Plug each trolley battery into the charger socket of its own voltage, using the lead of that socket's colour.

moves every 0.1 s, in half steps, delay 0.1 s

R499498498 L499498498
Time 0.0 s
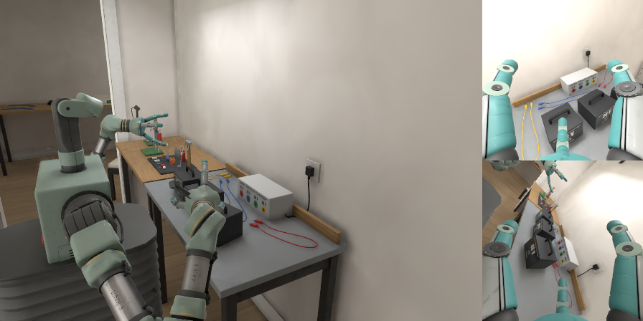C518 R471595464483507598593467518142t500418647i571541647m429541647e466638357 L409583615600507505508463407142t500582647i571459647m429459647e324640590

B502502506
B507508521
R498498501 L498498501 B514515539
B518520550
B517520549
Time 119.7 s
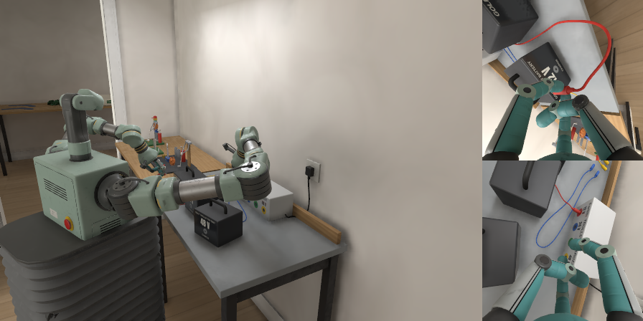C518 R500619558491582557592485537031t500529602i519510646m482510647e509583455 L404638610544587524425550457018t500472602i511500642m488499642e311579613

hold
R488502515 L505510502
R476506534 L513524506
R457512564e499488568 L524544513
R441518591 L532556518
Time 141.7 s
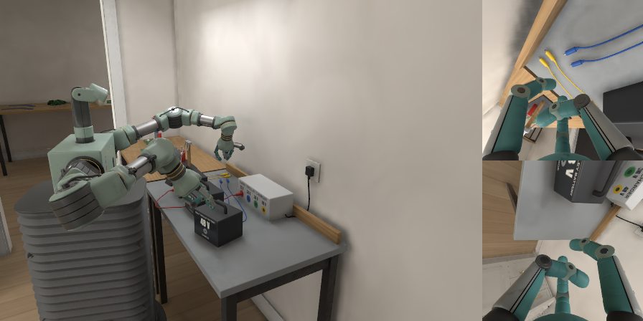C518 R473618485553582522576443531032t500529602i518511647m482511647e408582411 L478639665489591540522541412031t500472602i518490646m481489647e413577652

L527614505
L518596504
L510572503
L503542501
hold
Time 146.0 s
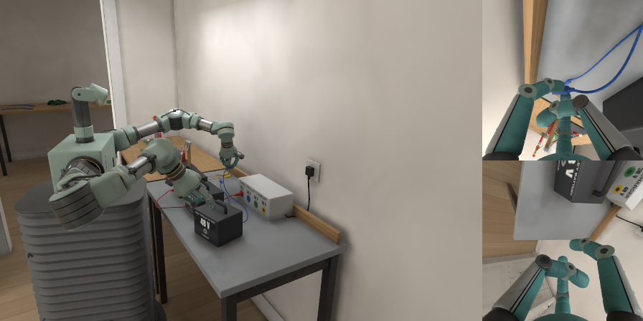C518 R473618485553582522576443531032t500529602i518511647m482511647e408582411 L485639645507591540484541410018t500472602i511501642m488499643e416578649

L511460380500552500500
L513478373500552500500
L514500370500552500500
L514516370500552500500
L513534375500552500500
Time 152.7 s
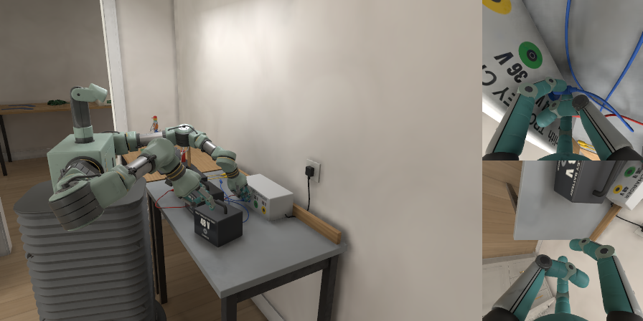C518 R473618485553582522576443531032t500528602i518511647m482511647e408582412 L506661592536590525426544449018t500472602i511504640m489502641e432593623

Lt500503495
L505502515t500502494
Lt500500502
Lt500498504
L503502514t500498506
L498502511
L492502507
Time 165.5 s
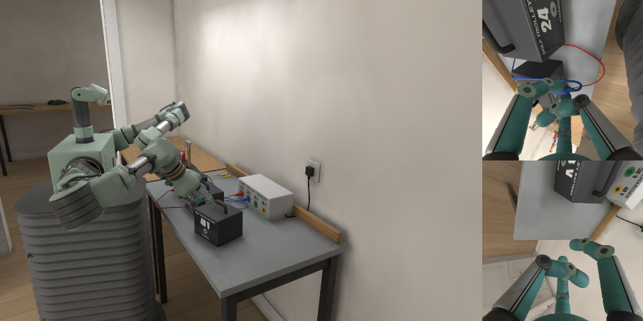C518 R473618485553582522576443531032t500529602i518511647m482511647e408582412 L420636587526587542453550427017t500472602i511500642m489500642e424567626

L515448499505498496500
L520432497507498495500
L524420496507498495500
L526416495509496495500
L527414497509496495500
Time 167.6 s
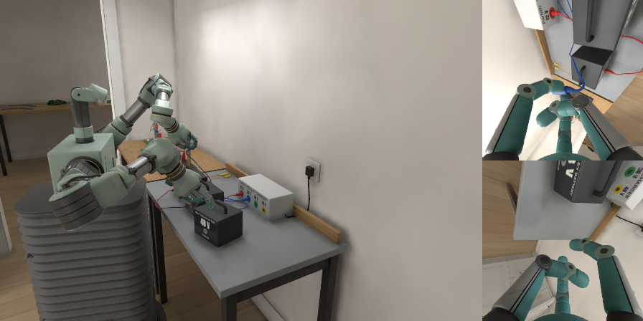C518 R473618485553582522576443531032t500529602i518511647m482511647e408582412 L446596589535570562464571439017t500472602i511500642m489500642e405536618

L569400527519502487500
L554402528517502488500
L521420522512500492500
L480446515505498496500
L436488504494496502500
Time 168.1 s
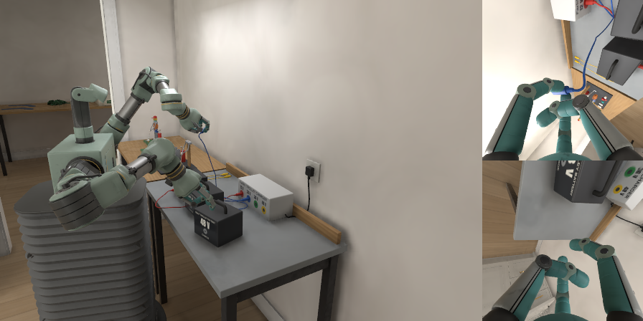C518 R473618485553582522576443531032t500528602i518511647m482511647e408582412 L458580593540561569469579448018t500472602i511500642m489500642e398528612

L404526493487496507500
L387558487481496511500e506514542
L387578485479496512500
L395596484475496513500
L406606484474496516500
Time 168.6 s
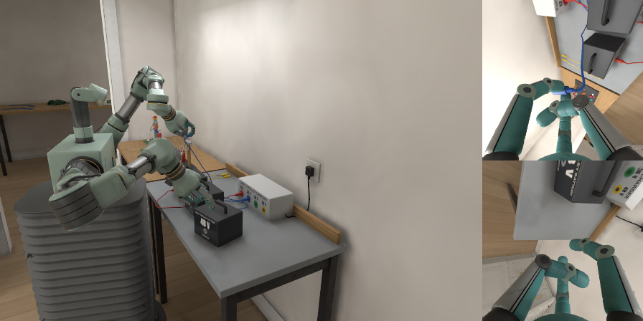C518 R473618485553582522576443531032t500529602i518511647m482511647e408582412 L440586591536568564467573440017t500472602i511500642m489500642e395527617

L419614486474498516500
L430614488474498516500e580592540
L446598491477498512500
L459576493482500509500
L475546496489500506500
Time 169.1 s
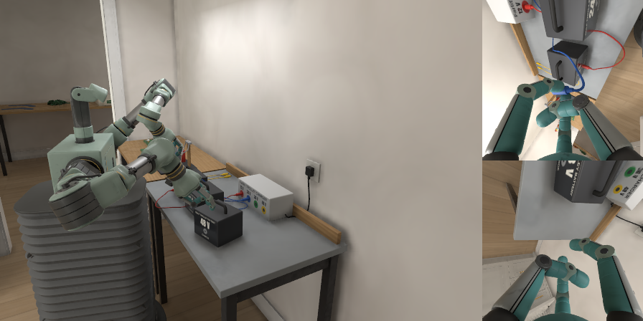C518 R473618485553582522576443531032t500529602i518511647m482511647e408582412 L426608588528581552462559429018t500472602i511500642m489500642e408541625

hold
L492508501
hold
hold
hold
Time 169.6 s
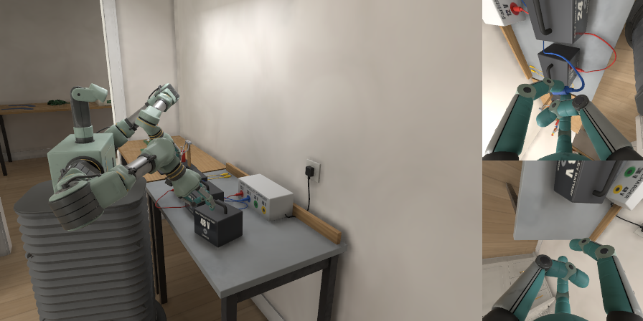C518 R473618485553582522576443531032t500529602i518511647m482511647e408582412 L424612588527583549460556427017t500472602i511500642m489500642e412547627

R499500522501498504500 L496510501498500501500
R498502543505498507500 L494522500
R499508581507494513500 L490546501496502501500
R500512610509492518500 L488566502494502502500
R501514635512490523500 L484584502493504505500
R501516648513490525500 L481596500493504505500
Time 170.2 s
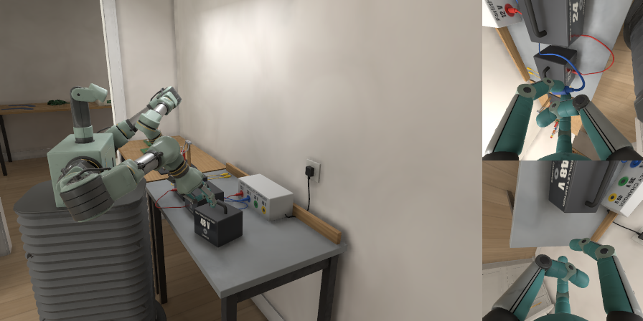C518 R473620494548584525578446532032t500528602i518511647m482511647e415577417 L423618588526584548460555427018t500472602i511500642m489500642e415551627

R501518652516490526500e599464601 L483600493493508505500e550590493
R499518655516490526500 L487598481492512503500
R499518655516490526500 L493586468492520503500
R499518655515490524500 L501574455494528502500
R501520654515490524500 L509558446497534503500
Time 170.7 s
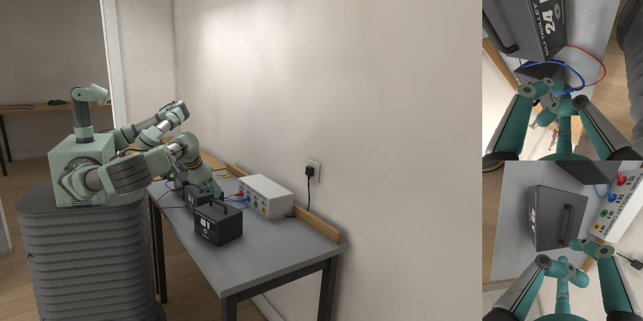C518 R473624523531588536584458533032t500529602i518511647m482511647e433570435 L421637586527586543454550427017t500472602i511500642m489500642e425567624

R501520654515488524500 L516548442497538503500
R501522654516488526500 L521534440498538501500
R501524654516488526500 L526526440498538501500
R499528655516490526500 L529516443497538499500
R501528652515490524500 L531512449498538501500
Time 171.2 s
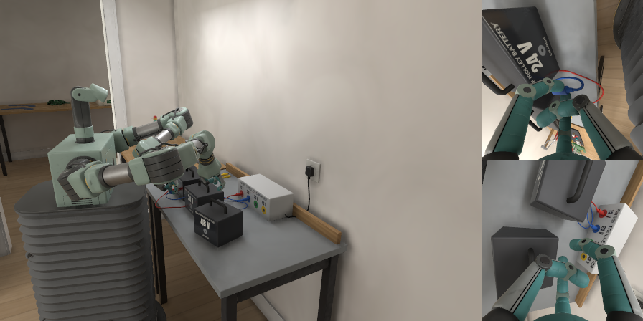C518 R474628553512588545588470536032t500529602i518511647m482511647e448573458 L425646574535587534437549439018t500472602i511500642m489500642e429572615

R501532652515490524500 L535508462500532500500
R499534649515490524500 L539508478500526500500e501508508
R500540633512490523500 L538506493e500508523
R499546611511492519500 L534504505e498510530
R498550573 L522502509
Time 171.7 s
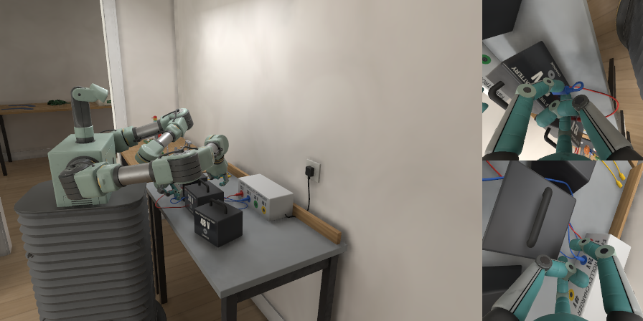C518 R474635582494584553590482539032t500528602i518511647m482511647e457583483 L432649567540588526426548453017t500472602i511500642m489500642e430572613

R494554538
R491552512
R492546501
R495532498
hold
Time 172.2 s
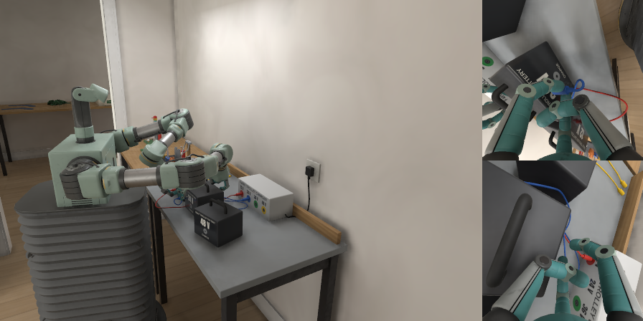C518 R473645591488582556590485541032t500529602i518511647m482511647e458592491 L435649568541588526426548454018t500472602i511500642m489500642e430573615

R497506499
hold
hold
R496498499
hold
hold
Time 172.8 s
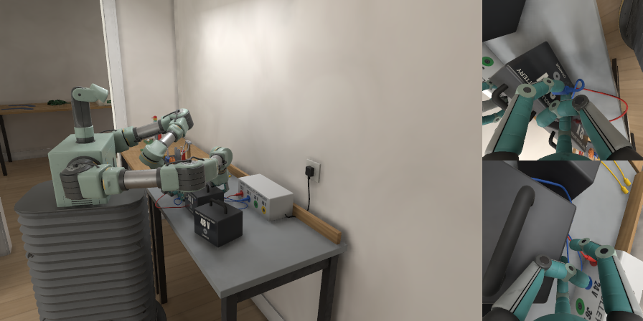C518 R473647591488582556590485541032t500529602i518511647m482511647e459594490 L435649568541588526426548454018t500472602i511500642m489500642e430573615

L497496499
L497496497
hold
hold
hold
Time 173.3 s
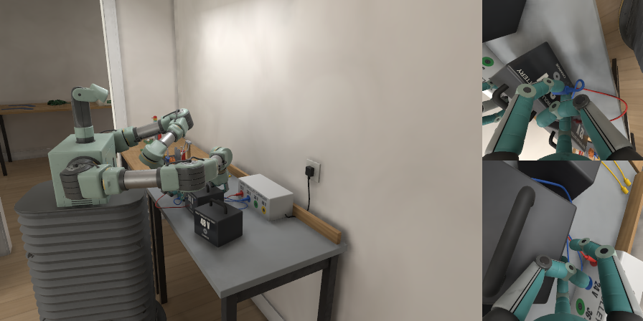C518 R473647591488582556590485541032t500529602i518511647m482511647e459594490 L435649568541588526426548454018t500472602i511500642m489500642e430573615

hold
hold
hold
L500514500
L500530500501500497500
L503548501
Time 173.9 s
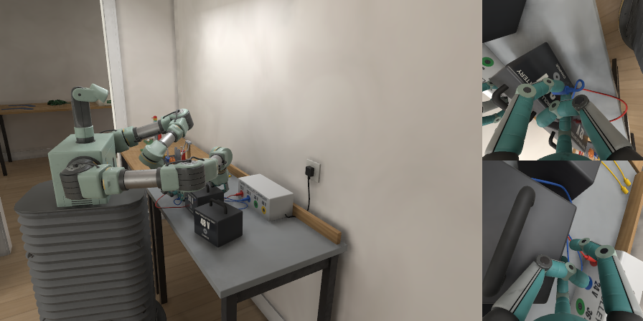C518 R473647591488582556590485541032t500529602i518511647m482511647e459594490 L435650568541588526426548454018t500472602i511500642m489500642e430573615

L503558501502500495500
L505554502
L508542504
L506524504501500497500
L503512503
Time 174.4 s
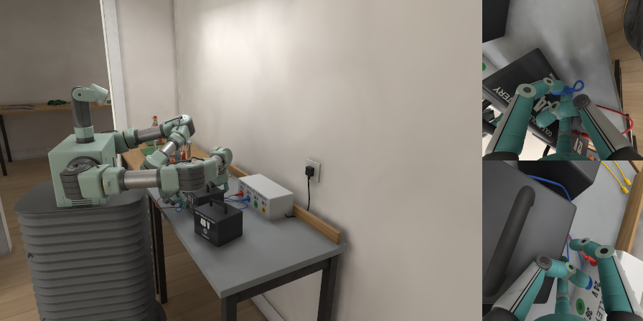C518 R473647591488582556590485541032t500528602i518511647m482511647e459594490 L436660568543586527427550454018t500472602i511500642m489500642e432579612

hold
hold
hold
hold
L501498502
L503498503
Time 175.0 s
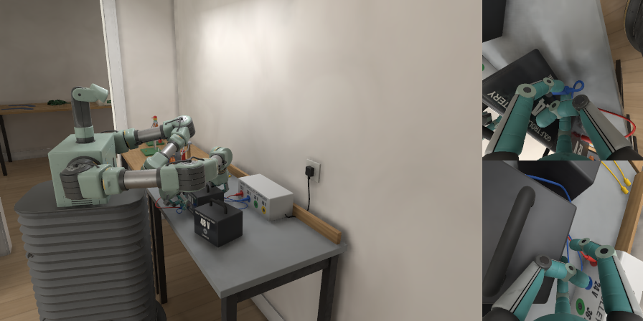C518 R473647591488582556590485541032t500528602i518511647m482511647e459594490 L437661568543586527427551454018t500472602i511500642m489500642e432581612

L504498505495500498500
L505496507489500493500
L503496508484500491500
L502496506483500489500
L499498504492500494500
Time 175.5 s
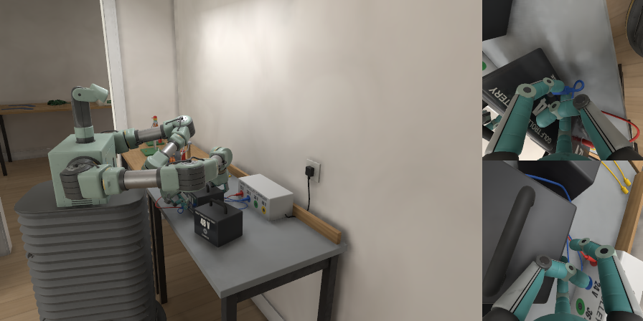C518 R473647591488582556590485541032t500529602i518511647m482511647e459594490 L438661569546586523429551452018t500472602i511501642m489500642e432581615

L501498504505500502500
R497498499 L503500501519500510500
L506500498529500517500e507494459
L507500495529498517500
L506498498524498515500
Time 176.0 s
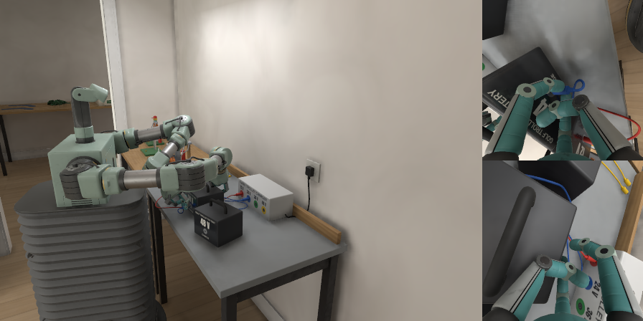C518 R473647591488582556590485541032t500529602i518511647m482511647e459594490 L439661569543586528427551455018t500472602i511501641m489500641e432581614

L504496501511500507500
L504496505497500499500
L503496508487500492500
R496498501 L503498509483500489500
L503498508487500492500
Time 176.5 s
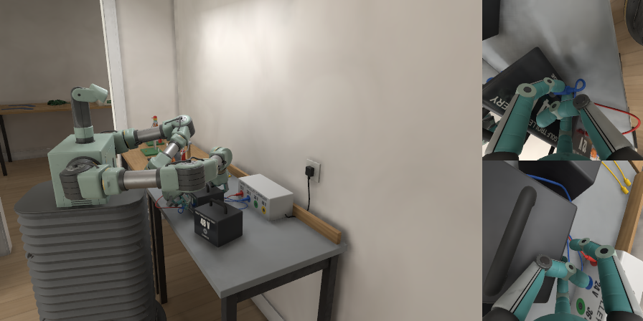C518 R473647590488582556590485541032t500528602i518511647m482511647e459594490 L439661569540586531426551457018t500472602i511502641m488502641e432580611

L502500506492500494500
hold
hold
hold
hold
L504498505
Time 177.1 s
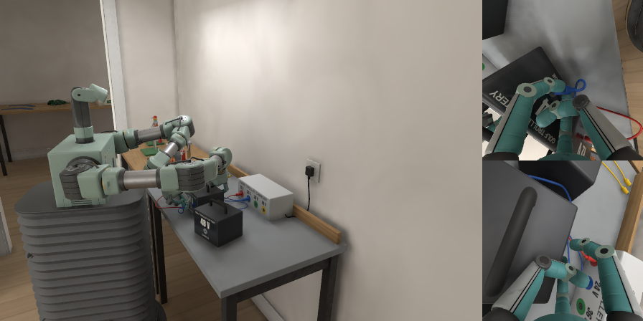C518 R473647590488582556590485541032t500529602i518511647m482511647e459594490 L439661570543586527427551454018t500472602i511502640m488502641e432581615

L506500506
L509500507
L510500509
hold
hold
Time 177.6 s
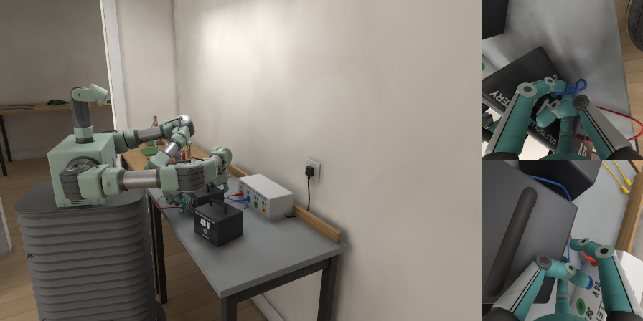C518 R473647590488582556590485541032t500529602i518511647m482511647e459594490 L440661570543586527427551454018t500472602i511503640m489503640e432581615

hold
hold
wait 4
R496498499 L507500508
R490498497 L510500509
R488498496 L512500511
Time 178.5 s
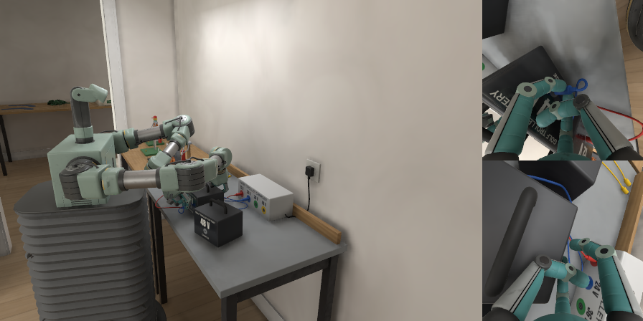C518 R472647590488582556590485541032t500529602i518511647m482511647e459594490 L440661570543586527427551454019t500472602i511504640m489504640e432581616

R487498494 L512500511
hold
R493500498
Ri500498500m501497499
Ri499496499m501495498
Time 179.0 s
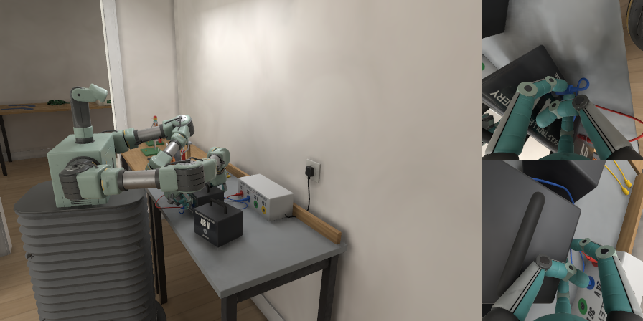C518 R471647589488582556590485541033t500529602i518512647m482513647e458594489 L441661571543586527427550454020t500472602i511506639m489506639e431581616

Ri499495499m501493497 L507498508
Ri498494499m501491497
Ri498493498m501490497
R493498498i498493498m501489498 L510498509
hold
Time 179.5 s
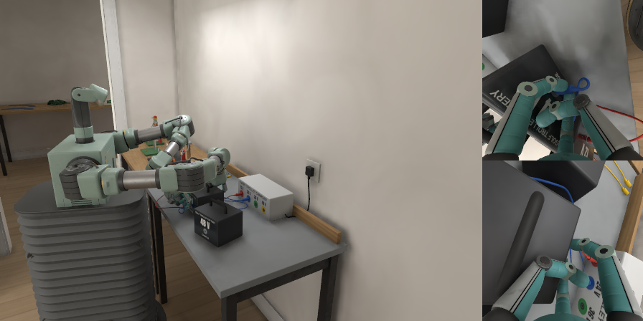C518 R471647590489582556590484541031t500529602i518510647m482511646e458594489 L441661571543586527427550454020t500472602i511507639m489506639e431581617

R490498495 L512498511
R488500496 L512498511
L512498511
R488500496i500501500m501500500
Re500498500
